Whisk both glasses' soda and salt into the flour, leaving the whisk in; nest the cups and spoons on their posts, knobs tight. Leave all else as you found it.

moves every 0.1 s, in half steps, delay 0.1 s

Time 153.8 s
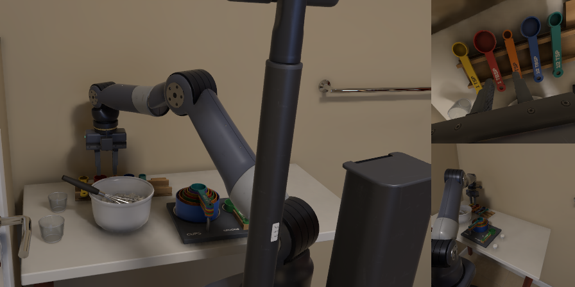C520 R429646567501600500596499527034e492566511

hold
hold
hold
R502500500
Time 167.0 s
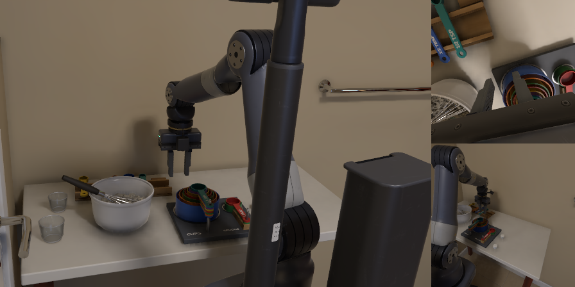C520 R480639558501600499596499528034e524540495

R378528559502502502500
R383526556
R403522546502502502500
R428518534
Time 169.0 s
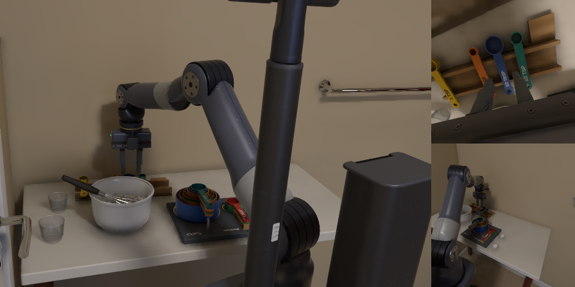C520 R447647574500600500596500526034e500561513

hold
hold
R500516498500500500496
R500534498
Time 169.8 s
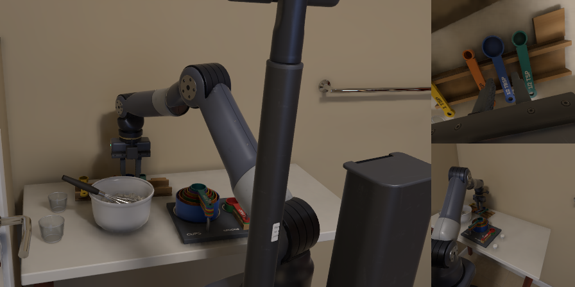C520 R447655573500600500596500526030e499563514

R502510498
R502502498
hold
R502498500500500500478
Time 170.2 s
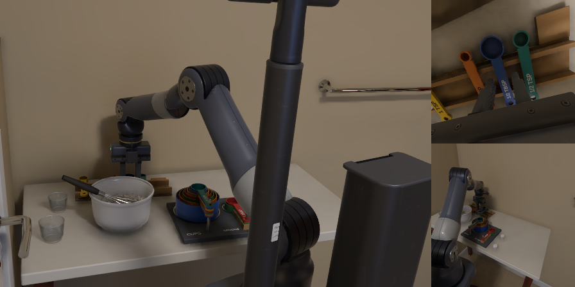C520 R447657573500600500596500526030e499564515

hold
R502498498
hold
hold
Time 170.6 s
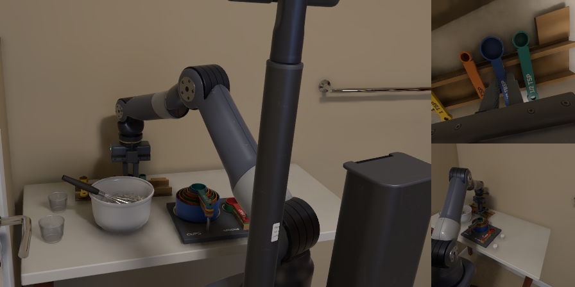C520 R447657573500600500596500526015e499564515

hold
hold
hold
hold
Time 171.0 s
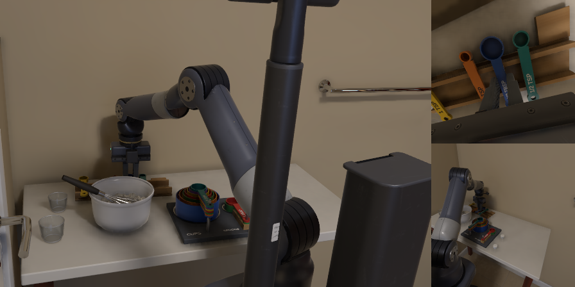C520 R447657573500600500596500526015e499564515

hold
R502482498
R507466497
R527454487
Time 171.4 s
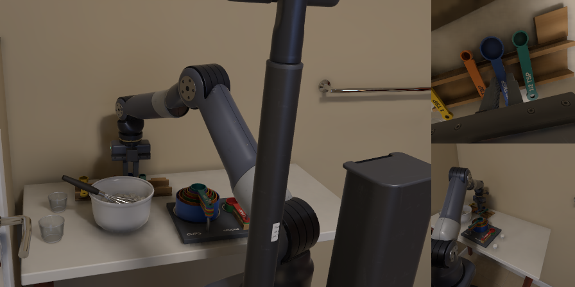C520 R447654573500600500596500526015e499562514

R556450475
R581450463
R597456456500498500500
R601462453
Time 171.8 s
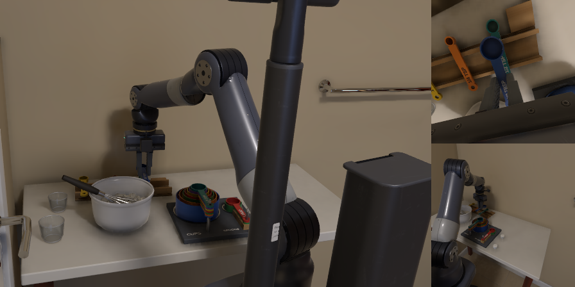C520 R460645567500600500596500526015e507553508

R606462452
R604462452498498500500
R602466451
R606478452
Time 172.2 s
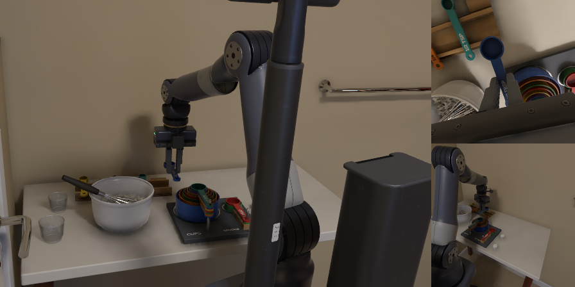C520 R485636556499600500596501528015e526538492

R608488450500498498500
R606498450
R606506452500498500500
R608512452
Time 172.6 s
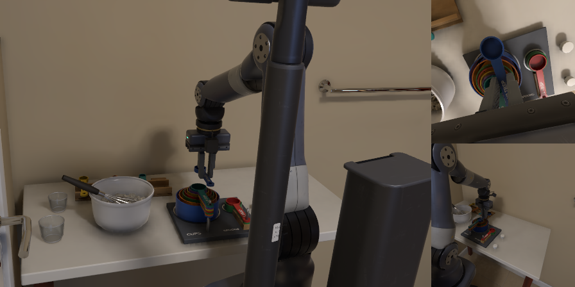C520 R505635547500600500596500529015e535534481

R603514454498498500500
R583522462
R561530472500498498500
R533530486
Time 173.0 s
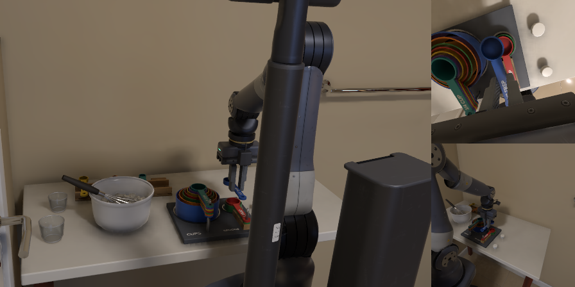C520 R526640537499600500595501531015e543532470

R511524496
hold
R500504500
hold
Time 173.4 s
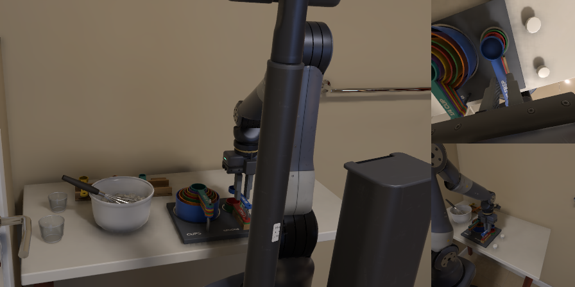C520 R528643536500600500595500531015e543532471

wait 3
R498500502
hold
R500500502
hold
hold
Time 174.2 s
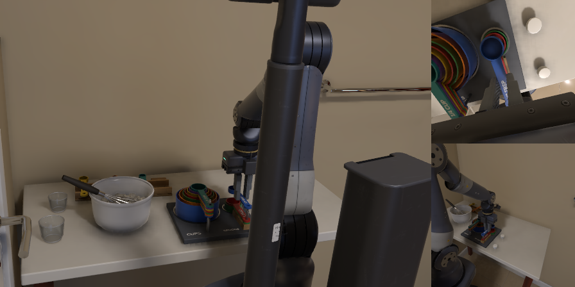C520 R527643537500600500595500531015e543532472

R500500500
R500502500
R500506500
R500510502498500500500
R500510500
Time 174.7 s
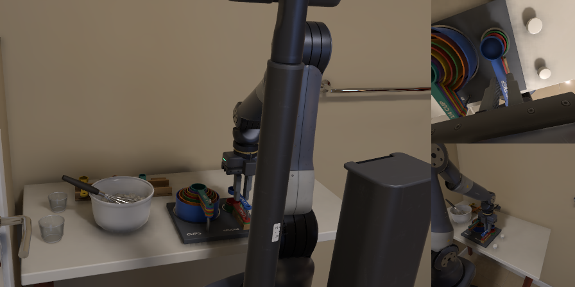C520 R527645537500600500595500531015e542532473

R500508500
R502506500
R502504500
R500504500
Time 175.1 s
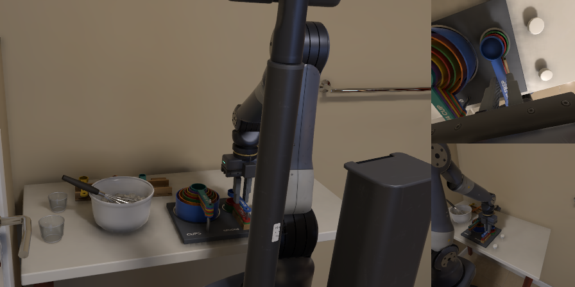C520 R527646537500600499595500531015e542532475

R500506498
R500508498
R500500500
hold
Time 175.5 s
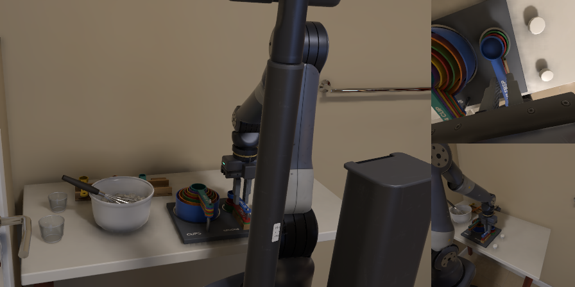C520 R527647537500600499595500531015e542532475

hold
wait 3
R502498498
R502496498502500498500
R502496498
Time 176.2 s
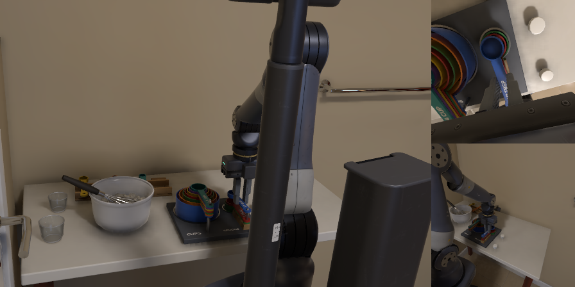C520 R527647537500600500595500531015e542532474

R502500498
R502504498
R502508500
R500510500
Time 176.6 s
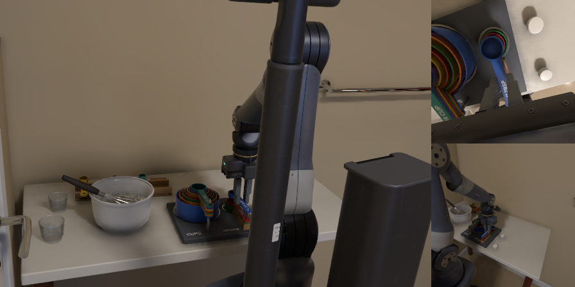C520 R528647537501600500595499531015e542532474

R500500500
hold
hold
hold
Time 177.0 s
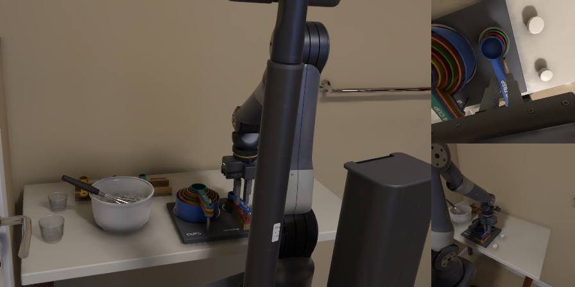C520 R528647537501600500595499531015e542532474

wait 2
R500498500
R500496500500502502500
R502496502
R502500502502502500500
R500504500
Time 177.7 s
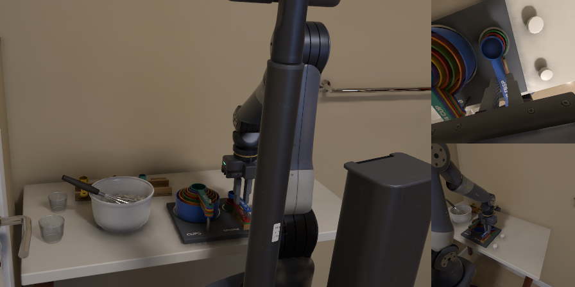C520 R528646537500600501596500530015e542532474

R500508498
R500510498
R500500500
hold
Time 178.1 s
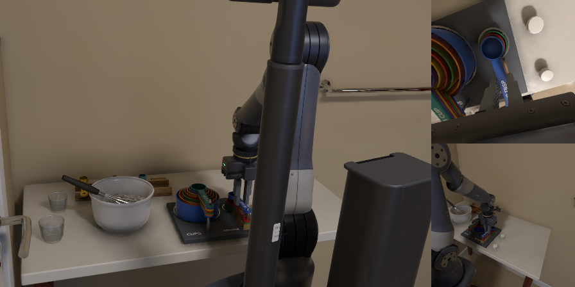C520 R528647537500600501596499529015e542532474

hold
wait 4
R500498500
R500496500
R502500498
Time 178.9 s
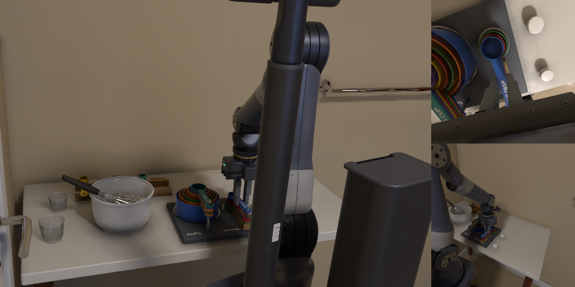C520 R527647537500600501596500529015e542532474

R502506498
R500512500
R500500500
hold
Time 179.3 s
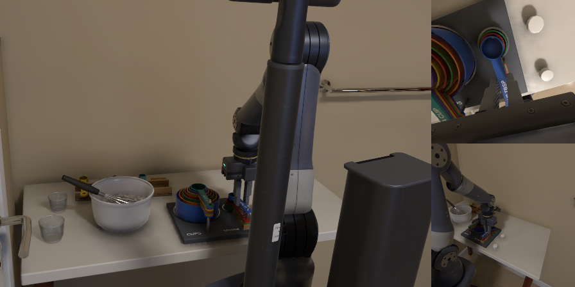C520 R528648537500600500596499529015e542532475

hold
hold
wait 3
R500496500504500503500
R500492502509500504500
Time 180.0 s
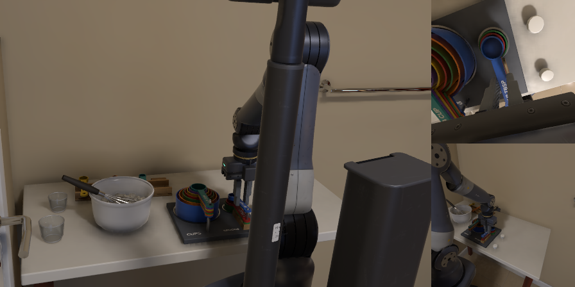C520 R528647537500600501596500529015e542532473

R500492502511498504500
R500492500509498504500
R500496500508500502500
R500500500504500501500
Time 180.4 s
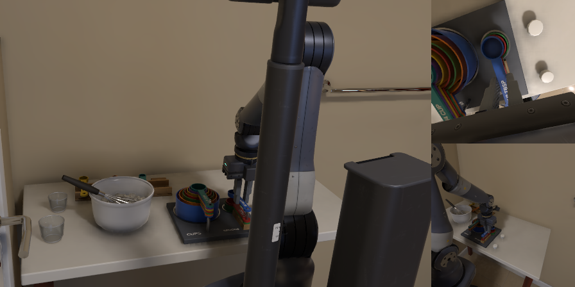C520 R527646537497600509595500530015e543532469

R500502500
R502502500
R502502500
R500504500
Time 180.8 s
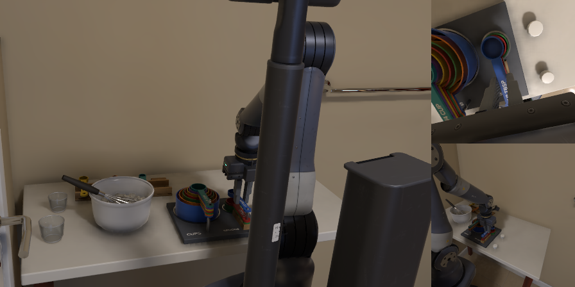C520 R527646537497599510595500530015e543532469

R500504500
R500504500
R500506500
R500500500
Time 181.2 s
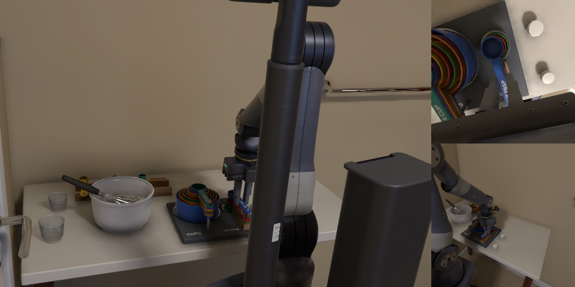C520 R527647537497600509595500530015e543532470

hold
hold
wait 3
R502498502
R502498502502500498500
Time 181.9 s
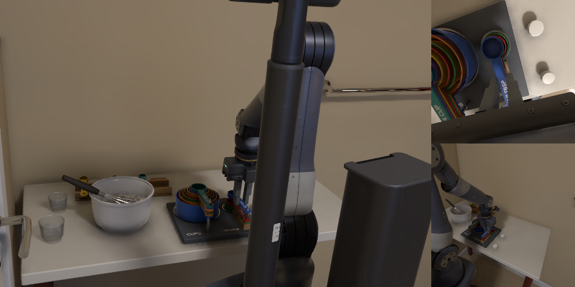C520 R527647537497599510595500530015e543532469

hold
R502500500502498500500
hold
R502500498500500500500
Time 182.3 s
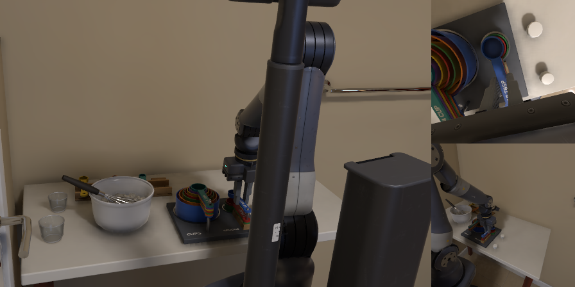C520 R528647537497599511595499531015e543532469

R500502498
R500502500
hold
hold
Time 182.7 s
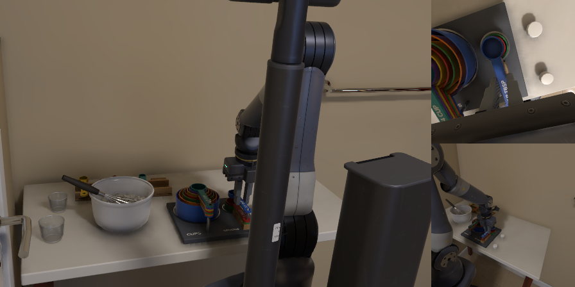C520 R528647537497599511595499531015e543532469

hold
R500504500
R500506500
R500500500
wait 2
